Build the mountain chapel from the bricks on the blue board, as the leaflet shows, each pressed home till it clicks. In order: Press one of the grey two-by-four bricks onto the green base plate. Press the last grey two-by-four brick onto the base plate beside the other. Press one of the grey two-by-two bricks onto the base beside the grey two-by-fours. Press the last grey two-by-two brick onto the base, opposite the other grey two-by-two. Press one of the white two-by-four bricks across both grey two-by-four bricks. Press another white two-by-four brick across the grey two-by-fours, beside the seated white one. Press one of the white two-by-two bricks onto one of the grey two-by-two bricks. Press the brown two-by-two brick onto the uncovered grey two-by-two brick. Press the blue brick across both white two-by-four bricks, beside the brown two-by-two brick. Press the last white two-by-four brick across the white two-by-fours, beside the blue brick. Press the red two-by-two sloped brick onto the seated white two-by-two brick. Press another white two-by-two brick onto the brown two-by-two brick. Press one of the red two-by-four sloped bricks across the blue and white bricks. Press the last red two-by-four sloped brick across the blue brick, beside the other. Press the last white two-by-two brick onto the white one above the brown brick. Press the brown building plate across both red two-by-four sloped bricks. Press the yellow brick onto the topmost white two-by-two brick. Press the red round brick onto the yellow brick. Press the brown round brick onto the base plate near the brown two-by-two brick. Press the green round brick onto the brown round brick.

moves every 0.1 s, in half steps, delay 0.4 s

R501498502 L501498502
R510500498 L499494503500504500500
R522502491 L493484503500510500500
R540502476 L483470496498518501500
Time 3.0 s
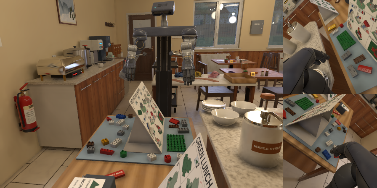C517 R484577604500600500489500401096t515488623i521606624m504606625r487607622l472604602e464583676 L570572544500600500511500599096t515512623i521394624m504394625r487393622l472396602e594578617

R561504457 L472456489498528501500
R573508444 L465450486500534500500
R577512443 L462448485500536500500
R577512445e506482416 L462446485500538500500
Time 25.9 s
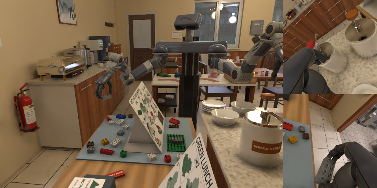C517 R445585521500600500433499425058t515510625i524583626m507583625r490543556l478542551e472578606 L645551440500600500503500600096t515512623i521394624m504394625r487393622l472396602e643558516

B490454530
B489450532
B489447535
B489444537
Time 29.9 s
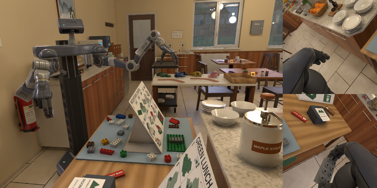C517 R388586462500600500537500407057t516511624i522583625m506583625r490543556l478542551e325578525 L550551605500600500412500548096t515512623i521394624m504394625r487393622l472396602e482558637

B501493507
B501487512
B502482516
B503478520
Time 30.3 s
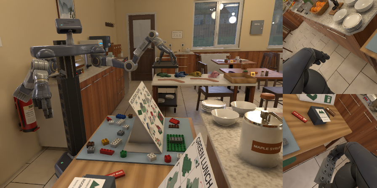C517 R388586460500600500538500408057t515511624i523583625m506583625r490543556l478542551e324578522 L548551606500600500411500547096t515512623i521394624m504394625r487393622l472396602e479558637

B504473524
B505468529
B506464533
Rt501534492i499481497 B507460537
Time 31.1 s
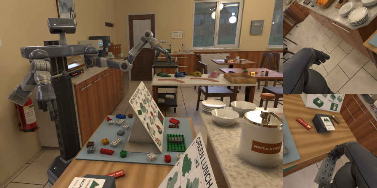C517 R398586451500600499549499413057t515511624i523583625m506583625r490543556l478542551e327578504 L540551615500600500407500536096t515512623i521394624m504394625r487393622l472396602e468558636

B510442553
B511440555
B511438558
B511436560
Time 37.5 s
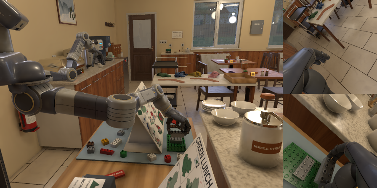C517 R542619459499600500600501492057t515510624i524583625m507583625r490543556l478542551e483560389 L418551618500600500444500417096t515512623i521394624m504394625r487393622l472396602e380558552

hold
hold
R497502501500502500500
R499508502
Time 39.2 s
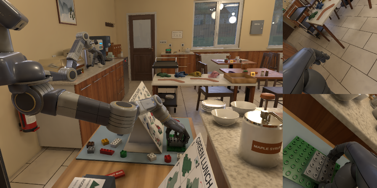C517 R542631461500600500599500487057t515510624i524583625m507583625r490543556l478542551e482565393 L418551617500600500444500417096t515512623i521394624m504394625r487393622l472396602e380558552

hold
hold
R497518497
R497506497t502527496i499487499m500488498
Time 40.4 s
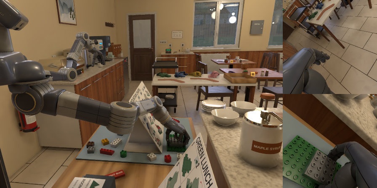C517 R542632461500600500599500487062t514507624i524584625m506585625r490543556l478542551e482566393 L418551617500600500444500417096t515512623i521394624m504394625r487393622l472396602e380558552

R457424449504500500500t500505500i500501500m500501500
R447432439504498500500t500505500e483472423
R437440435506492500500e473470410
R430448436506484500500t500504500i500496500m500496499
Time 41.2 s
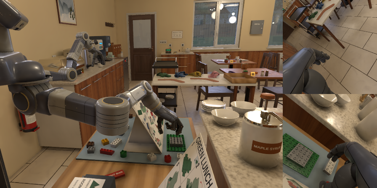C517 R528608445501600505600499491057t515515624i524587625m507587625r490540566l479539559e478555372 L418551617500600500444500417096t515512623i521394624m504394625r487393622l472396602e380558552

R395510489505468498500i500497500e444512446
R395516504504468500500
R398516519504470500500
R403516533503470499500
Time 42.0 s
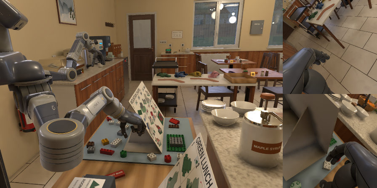C517 R486606438500599514593495535045t515517624i524577625m506578626r490541566l478539559e454559341 L418551617500600500444500417096t515512623i521394624m504394625r487393622l472396602e380558552

R472516599497470501500e571508605
R483518600497470501500
R489520601497468501500
R493524600497468501500
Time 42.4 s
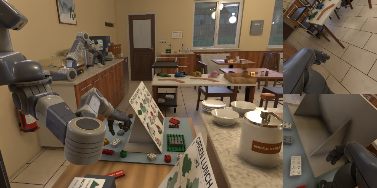C517 R471609454497599513582495556045t515517624i523577625m506577626r490541566l478539559e464562351 L418551617500600500444500417096t515512623i521394624m504394625r487393622l472396602e380558552

R497530595497470503500e527502590
R500536588499472504500e518502582
R503542570499476502500
R503544548502480501500
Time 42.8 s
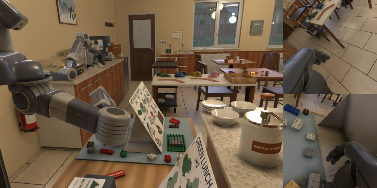C517 R467614476493599509566498575045t515517624i523577625m506577626r490541566l478539559e478564374 L418551617500600500444500417096t515512623i521394624m504394625r487393622l472396602e380558552

R503536525502486501500
R502524505502492501500
R501510498
hold
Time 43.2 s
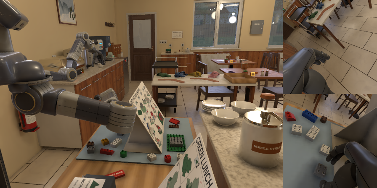C517 R467624495490599505548501587045t515517624i523577625m506577626r490541566l478539559e482566393 L418551618500600500444500417096t515512623i521394624m504394625r487393622l472396602e380558552

R501500498
hold
hold
R499498497
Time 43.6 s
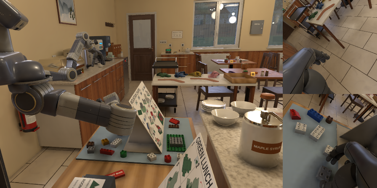C517 R467627496489599505545501589045t515517624i523577625m506577626r490541566l478539559e481568394 L418551617500600500444500417096t515512623i521394624m504394625r487393622l472396602e380558552

R499504497
R501518498
R501524496502498501500t500502500i500498500m500498499
R499522497t501511498i500494499m500494498r500500498l501500499e498506499
R499516497t500507500i500493500m500492500r500499500l501500500e499504504
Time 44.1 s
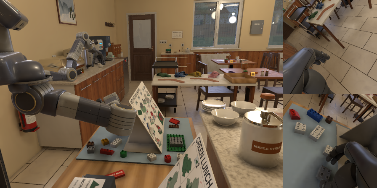C517 R467627496489599505545501589045t515517624i523577625m506577626r490541566l478539559e481568394 L418551618500600500444500417096t515512623i521394624m504394625r487393622l472396602e380558552

R498508499t500510500i500488500m500489500r500500501
R499504497t499507501i500489500m500489501r500500501l500500501
Rt500501501i500498500m500499500
Rt501511497i499496498m499496497r500500499l500500499
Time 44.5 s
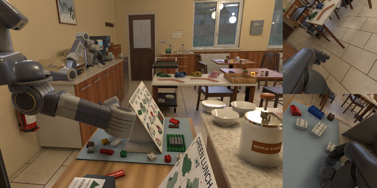C517 R468632496489599506544500590036t516523623i523573625m506574624r490541565l479539559e481570393 L418551617500600500444500417096t515512623i521394624m504394625r487393622l472396602e380558552

Rt502523492i498490496m499491495r500500497l500500497
Rt503530488i498485495m499486494
Rr500500497l501500497e504486506
Rt503530489i498483495m500484494r500500497l501501498e510466513
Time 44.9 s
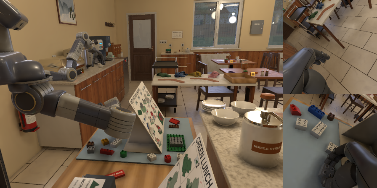C517 R468633497489599506545500590029t515524625i524568626m507568626r490540566l479539560e480571393 L418551618500600500444500417096t515512623i521394624m504394625r487393622l472396602e380558552

Rt503529489l501501498e515448517
Rr500500497l500500498e513446522
hold
Rr500501497l500500498e502490507
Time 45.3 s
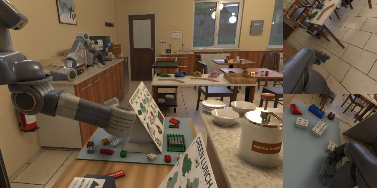C517 R468633496489599506545500590026t515528624i524568625m506568625r490540563l479539556e481570393 L418551617500600500444500417096t515512623i521394624m504394625r487393622l472396602e380558552

hold
hold
Rt503530488r500501498l500501498
hold
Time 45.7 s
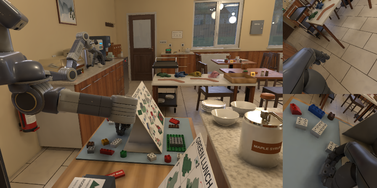C517 R468633496489599505545500589026t515527624i523568625m507568625r490540559l479540554e483560396 L418551618500600500444500417096t515512623i521394624m504394625r487393622l472396602e380558552

R499490497500502500500
R500472496500504500500r499501499l500501499
R498454478503510499500e502476479
R496442445503520499500
R496444415505526498500
R499456399509528499500
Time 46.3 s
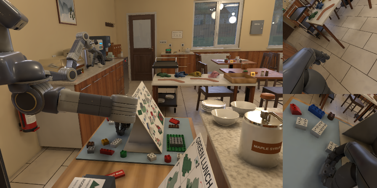C517 R468632496489599506545500589026t515527624i523568625m507568625r490542556l478541551e483560396 L418551618500600500444500417096t515512623i521394624m504394625r487393622l472396602e380558552

R505468393509530499500e464498387
R512476391508530501500e450494384
R523484391506528500500e435496380
R532486395506528500500e424486387
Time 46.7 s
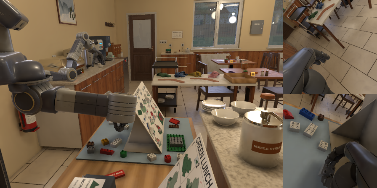C517 R467621486491599510557497582026t515527624i523568625m507568625r490542556l478542551e482556385 L418551618500600500444500417096t515512623i521394624m504394625r487393622l472396602e380558552

R546488402508528501500e417478404
R559490409506530502500e422472418
R572492419505530504500e437470446
R584492432503528503500e459474467
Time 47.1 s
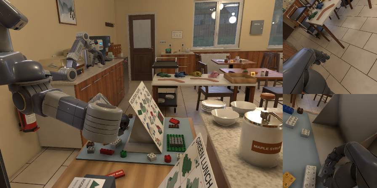C517 R471615462494598518573492567026t515527624i523568625m507568625r490542556l478542551e471556358 L418551617500600500444500417096t515512623i521394624m504394625r487393622l472396602e380558552

R594492446501528503500e485478490
R599492459501528503500e507482505
R604492476500528504500e530488522
R606494492499530504500e548490536
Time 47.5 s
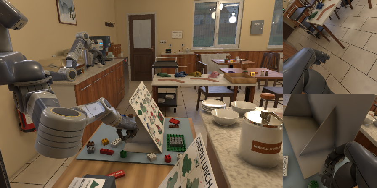C517 R486613441498597524588490546026t515527624i523568625m507568625r490542556l478542551e452549339 L418551617500600500444500417096t515512623i521394624m504394625r487393622l472396602e380558552

R602494514497530503500e564496555
R597496538494528504500e576504575
R586498561492528503500e582506594
R573502578492530503500e581510613
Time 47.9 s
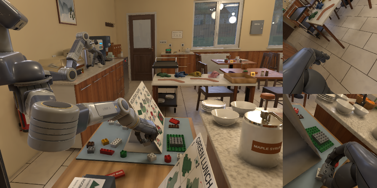C517 R506611434500597525595493529026t515527624i523568625m507568625r490542556l478542551e454546340 L418551617500600500444500417096t515512623i521394624m504394625r487393622l472396602e380558552

R557506591492530503500e572510629
R546510597492528503500e559510635
R538516601491520501500e544516635
R533522598492508499500e529518631
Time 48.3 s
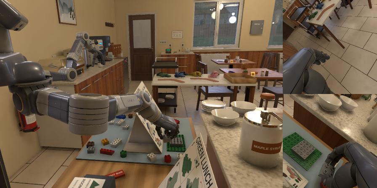C517 R528611441501598522600497508026t515527624i523568625m507568625r490542556l478542551e470545356 L418551617500600500444500417096t515512623i521394624m504394625r487393622l472396602e380558552

R522534586494502500500e514526613
R515538566496500500500
R508540540
R502532516
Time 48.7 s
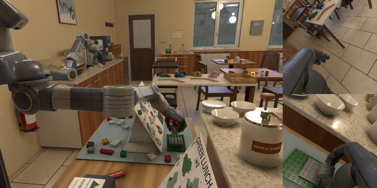C517 R540613462502599516599500488026t515527624i523568625m507568625r490542556l478542551e482548384 L418550617500600500444500417096t515512623i521394624m504394625r487393622l472396602e380557552

R499518504
R498508499
hold
hold
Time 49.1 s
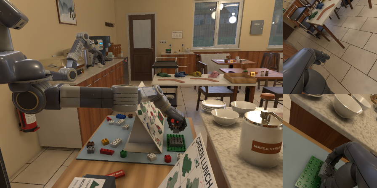C517 R544621477500599512599501487026t515527624i523568625m507568625r490542556l478542551e484553403 L418551618500600500444500417096t515512623i521394624m504394625r487393622l472396602e380558552

R497502497
R495508496t504530488m498485495r500501500
R498514495
R498518495
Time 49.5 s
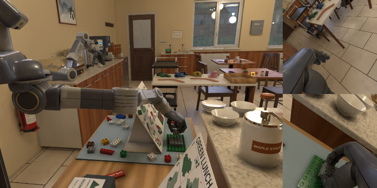C517 R544624478501599512599501487026t515527624i523568625m507568625r490542556l478542551e484555404 L418551617500600500444500417096t515512623i521394624m504394625r487393622l472396602e380558552

R497518497
R499516497
R499512497
R499508497
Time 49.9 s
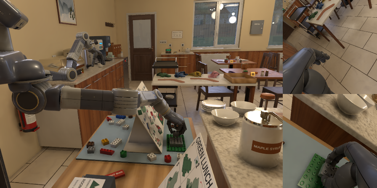C517 R544627477501599512599500487025t516527624i523568625m506567625r490543556l478542551e484557404 L418551617500600500444500417096t515512623i521394624m504394625r487393622l472396602e380558552

R499504497
R499504497
R498510499
R499516497
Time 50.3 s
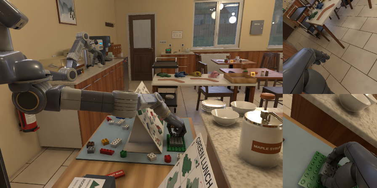C517 R544630477501599512599501487025t516527624i523568625m505567625r490543556l478542551e483558404 L418551617500600500444500417096t515512623i521394624m504394625r487393622l472396602e380558552

R499520497
R499526497e499508513
hold
hold
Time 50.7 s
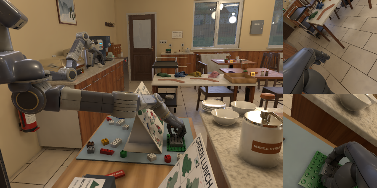C517 R544631477502599513599500487025t515527624i523568625m505567625r490543556l478542551e483559405 L418551617500600500444500417096t515512623i521394624m504394625r487393622l472396602e380558552

hold
hold
R497512497
R497506497t502524493i499488497m500489496
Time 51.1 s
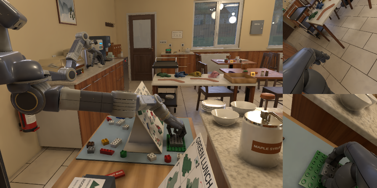C517 R544632477502599513599500487025t515526624i523567625m505567625r490543556l478542551e483559405 L417551617500600500444500417096t515512623i521394624m504394625r487393622l472396602e380558552

R497502497t501508498i500496499m500496499
R497500497t500499500i500501500m500501500
Rt500498500i500502500m500502500
R496498499t500497500i500503500m500503500
R496482499t500497500i500504500m500504500
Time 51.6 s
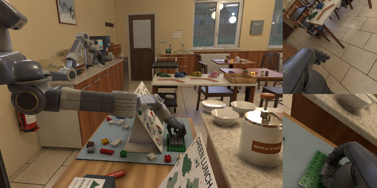C517 R544632477502599512599500487026t515526624i523567625m506567625r490543556l478542551e483559405 L418551618500600500444500417096t515512623i521394624m504394625r487393622l472396602e380558552

R498462499500498500500t500495500i500505500m500505500r500499502l500499501
R498442495500486500500t500494500i500506500m500506500r500500504l501498505
R497432490500472500500r500499504l500498504e504466463
R496428483498464499500r500498507l501499506e500460451
